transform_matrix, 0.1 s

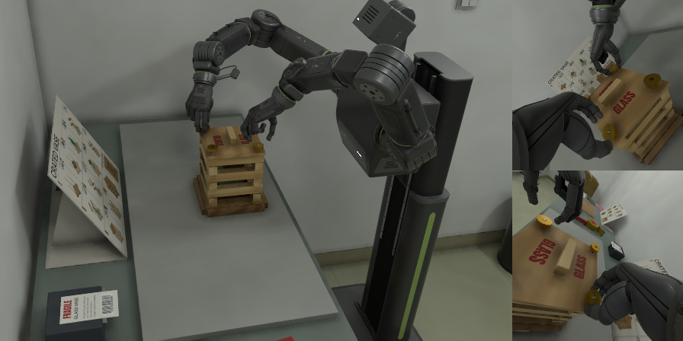R 528 -104 1052, 0 0 -100, 44 90 0, 19, tips 14 23 104, 20 56 105, 5 53 105, -8 36 47, -18 35 42. L 404 21 1079, 0 0 -100, -98 18 0, 37, tips 12 -15 104, 20 -64 105, 5 -64 105, -8 -34 55, -18 -33 50. Base. Camera 770 1274 1788, -24 -82 -53, -97 25 5
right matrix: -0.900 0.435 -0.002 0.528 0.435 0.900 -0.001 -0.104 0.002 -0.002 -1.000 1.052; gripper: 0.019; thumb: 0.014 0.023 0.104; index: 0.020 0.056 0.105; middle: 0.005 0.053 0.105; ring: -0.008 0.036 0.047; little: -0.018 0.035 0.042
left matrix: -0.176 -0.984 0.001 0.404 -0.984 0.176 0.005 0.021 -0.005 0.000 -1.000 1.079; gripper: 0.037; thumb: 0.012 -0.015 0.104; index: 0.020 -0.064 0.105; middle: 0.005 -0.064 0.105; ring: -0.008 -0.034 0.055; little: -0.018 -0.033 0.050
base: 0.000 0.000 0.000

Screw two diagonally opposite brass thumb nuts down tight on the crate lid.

right matrix: -0.898 0.439 -0.002 0.527 0.439 0.898 -0.001 -0.104 0.001 -0.002 -1.000 1.053; gripper: 0.020; thumb: 0.015 0.022 0.104; index: 0.020 0.057 0.105; middle: 0.004 0.054 0.105; ring: -0.008 0.035 0.047; little: -0.018 0.035 0.043
left matrix: -0.176 -0.984 0.001 0.404 -0.984 0.176 0.004 0.021 -0.004 -0.001 -1.000 1.079; gripper: 0.036; thumb: 0.013 -0.015 0.104; index: 0.021 -0.064 0.105; ring: -0.009 -0.034 0.055
